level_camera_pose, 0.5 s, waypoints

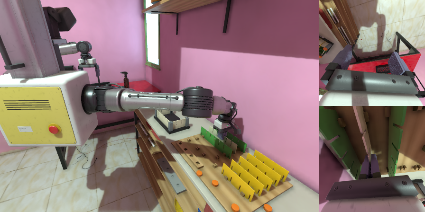R 341 500 687, 0 100 -1, -91 0 -41, 2. L -470 220 1011, 0 100 0, -100 0 0, 94. Base. Camera 557, 0 41 91, 100 1 0
R585625422500600499409500459002 L383555503500600500400500500094 B500500500

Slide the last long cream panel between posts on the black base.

R583599424500600500409500459000
